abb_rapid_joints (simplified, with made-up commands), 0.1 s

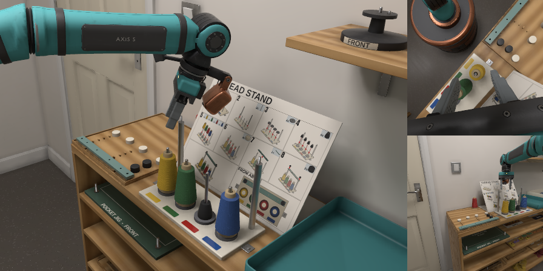R joints 37 4 90 7 107 18, 527 -315 226, -22 30 -93, 81 59 0, 54. Camera -221 -841 648, 77 44 -46, 52 -86 4
MoveAbsJ [36.6,4.2,89.8,6.6,106.8,17.8], v10, fine, tool0;
g_MoveTo 54.3;

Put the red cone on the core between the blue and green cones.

MoveAbsJ [29.9,5.5,87.1,-1.9,109.1,-5.3], v400, fine, tool0;
